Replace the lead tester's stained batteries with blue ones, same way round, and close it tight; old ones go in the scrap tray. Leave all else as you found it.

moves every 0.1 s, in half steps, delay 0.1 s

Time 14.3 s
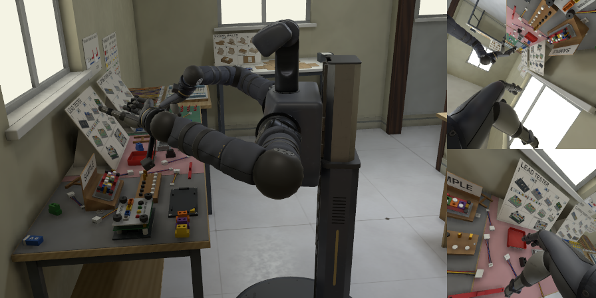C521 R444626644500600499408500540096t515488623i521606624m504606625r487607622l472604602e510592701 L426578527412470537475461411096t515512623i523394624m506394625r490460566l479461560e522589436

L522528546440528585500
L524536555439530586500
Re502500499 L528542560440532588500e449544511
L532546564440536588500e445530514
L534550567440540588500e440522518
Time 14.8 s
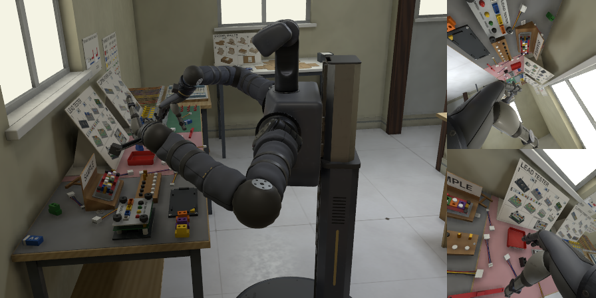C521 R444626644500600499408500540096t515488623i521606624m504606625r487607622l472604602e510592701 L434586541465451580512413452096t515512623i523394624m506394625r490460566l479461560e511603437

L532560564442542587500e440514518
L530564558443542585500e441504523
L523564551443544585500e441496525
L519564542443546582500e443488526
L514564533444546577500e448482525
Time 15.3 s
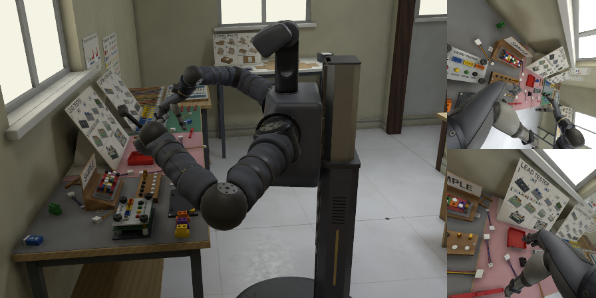C521 R444626644500600499408500540096t515488623i521606624m504606625r487607622l472604602e510593701 L445604559527500596570431481096t515512623i523394624m506394625r490460566l479461560e495606443

L508564522445544571500e450478528
L499558511446542567500e455474527
L493550504448542563500e462468529
L487544497452540558500e468466524
L482536491455536552500e473466524
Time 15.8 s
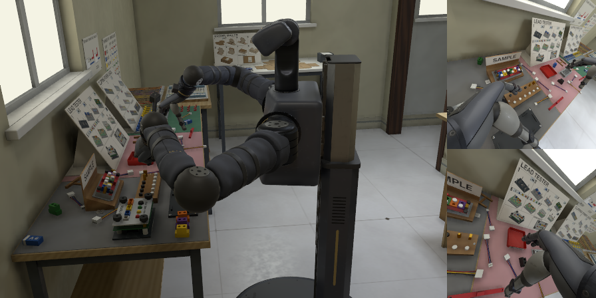C521 R444626644500600499408500540096t515488623i521606624m504606625r487607622l472604602e510592701 L446623562539568562592476468096t515512623i523394624m506394625r490460566l479461560e482600451

L480528488456534547500e477468519
L477522485459530541500e478472523
L476516486464526535500e482470520
L479512486468520531500e487474516
L481506487473516524500e492478509
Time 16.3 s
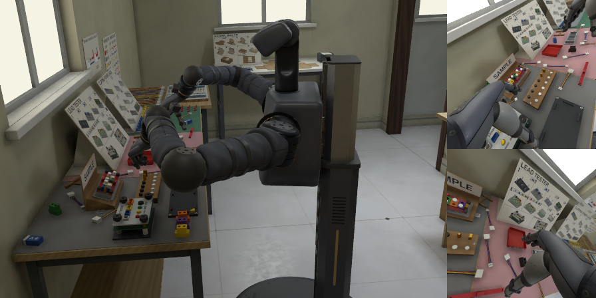C521 R444626644500600499408500540096t515488623i521606624m504606625r487607622l472604602e510592701 L440632557516597520584497445096t515512623i523394624m506394625r490460566l479461560e476591457

L486502489480514519500e493482514
L490502490483510514500e495488507
L492500494489506509500e497492505
L496500498
hold
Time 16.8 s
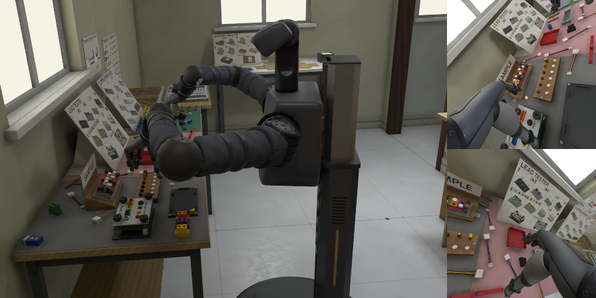C521 R444626644500600499408500540096t515488623i521606624m504606625r487607622l472604602e510592701 L435633554501600501577500436096t515512623i523394624m506394625r490460566l479461560e474587459

hold
L500522500t500495501i500508501m500505500
L502544499t500488501i500515501m500512500
L502552499t500488501i501514501m500512500
L502546499t500487500i501511500m500512500
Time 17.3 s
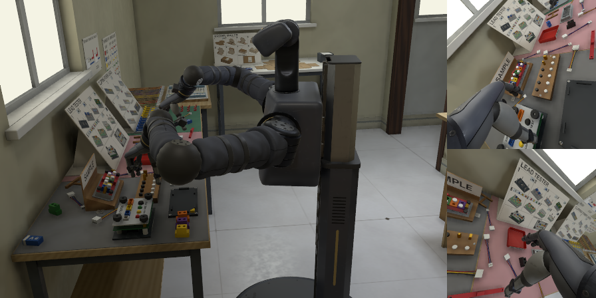C521 R444626644500600499408500540096t515488623i521606624m504606625r487607622l472604602e510592701 L435639554500600500577500436085t515504624i523406626m506402625r490460566l479461560e473589459

L503526500t500488500i500511500m500512500
L501508502t500487500i500511500m500512500
L500500500t500487500i500511500m500512500
Lt500489500i500512500m500512500
Lt500490500i500506500m500512500
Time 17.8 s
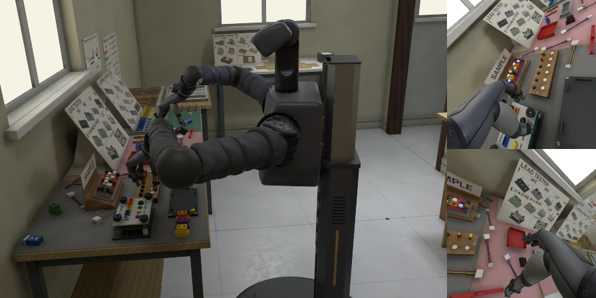C521 R444626644500600499408500540096t515488623i521606624m504606625r487607622l472604602e510592701 L435644554500600500577500436048t515485624i524423626m506421625r490460566l479461560e473592459

Lt500492500i500506500m500505500
Lt500497500m500505500
Lt500497500
L500504500t500495499i499504499m500505499r500500499l500499499
L498518501t500500499i500501500m500501500r500500499
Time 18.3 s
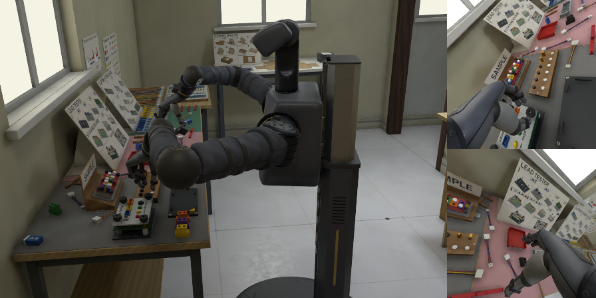C521 R444626644500600499408500540096t515488623i521606624m504606625r487607622l472604602e510592701 L435644554500600500577500436030t515476624i524431626m506431625r490460566l479461560e473592459

L498530501498502501500t499500500r500500501
L500532500t500501500r500500501l500500501
L500526500t500497501i500505500m500505500
L500514500t500496501i500506500
Lt500496500i500506500m500505500
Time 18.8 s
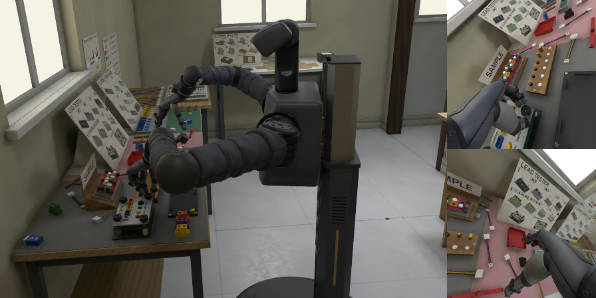C521 R444626644500600499408500540096t515488623i521606624m504606625r487607622l472604602e510592701 L435651554500600499576500435024t515473624i524435626m506435625r490460566l479461560e472595459

Lt500495500m500503500
Lt500495499i499503499m500501499r500500499l500500499
Lt501491497i499504498m500503498r500500497l500500497
L500500500500490500500t501488497i499506498m500505498l501500497
L500500500500454500500t501489497r500500497
L500500500500420500500t501489497i499507498r500500497l501499498
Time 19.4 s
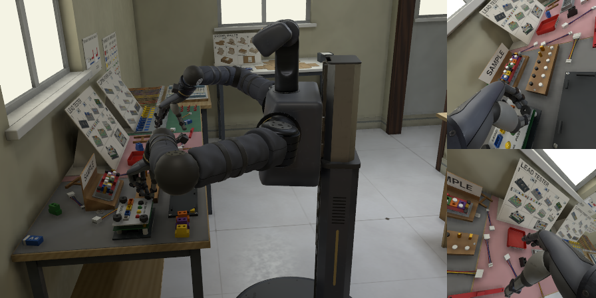C521 R444626644500600499408500540096t515488623i521606624m504606625r487607622l472604602e510592701 L435651554500600500581500441017t515470624i524438625m506438625r490460564l479461557e472595460

L500500500500402500500m500505498l501500498
L500502500500394500500r500500497l500500498
L500502500500390500500r500500497l500500498
L500502500500388500500e448470607
L500502500497388500500t502489497m500505498r500499497l500499498e462430611
